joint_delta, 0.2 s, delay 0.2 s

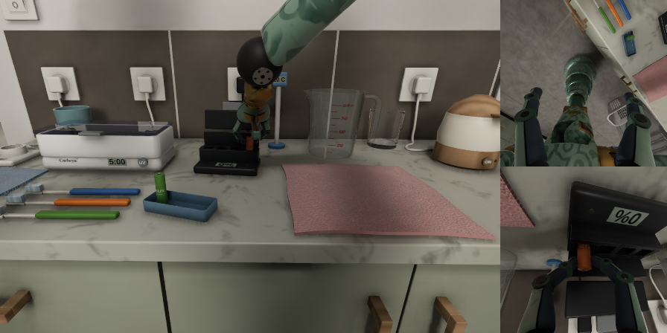R joints -52 124 19 92 62 -37 0, 465 -421 59, 47 -34 -82, 59 81 0, 10, tips 0 -10 96, 0 11 97. L joints 138 10 -100 79 -48 97 -23, 357 -31 352, 0 0 -100, 0 -100 0, 83, tips 0 50 96, 0 -49 97. Torso joints 368. Camera 101 -67 196, 67 -65 -35, -70 -72 0

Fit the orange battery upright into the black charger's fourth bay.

R500500500500500500500501t500498500i500501500
